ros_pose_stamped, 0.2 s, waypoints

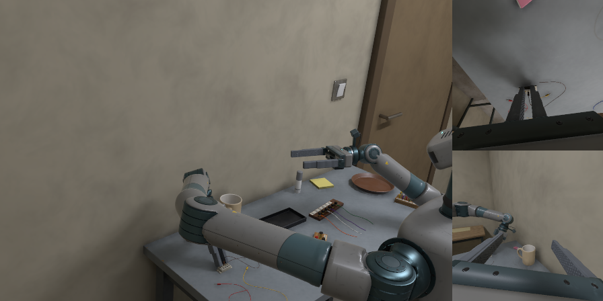R 655 -193 252, 53 85 -7, 83 -53 -14, 128. L 605 201 23, -51 -2 -86, 3 -100 0, 15. Camera -280 1054 913, 67 -63 -39, -67 -74 7
right_pose: {position: {x: 0.6553, y: -0.1932, z: 0.2521}, orientation: {x: -0.664, y: -0.308, z: -0.572, w: 0.371}}
right_gripper: {position: 0.1280}
left_pose: {position: {x: 0.6050, y: 0.2012, z: 0.0226}, orientation: {x: 0.965, y: 0.013, z: -0.263, w: 0.005}}
left_gripper: {position: 0.0145}

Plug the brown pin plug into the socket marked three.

right_pose: {position: {x: 0.6553, y: -0.1932, z: 0.2520}, orientation: {x: -0.663, y: -0.309, z: -0.572, w: 0.371}}
left_pose: {position: {x: 0.6051, y: 0.2009, z: 0.0265}, orientation: {x: 0.965, y: 0.013, z: -0.263, w: 0.006}}
